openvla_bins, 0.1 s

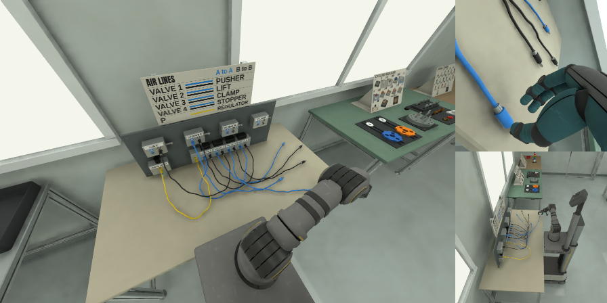R 538 173 826, 27 52 81, -31 -75 59, 23, tips 13 21 104, 20 57 105, 5 57 105. Base. Camera 759, 0 -69 -72

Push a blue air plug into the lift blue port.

128 130 131 128 128 128 74 128 128 128 128 128 128 128 128 128 128 128 128
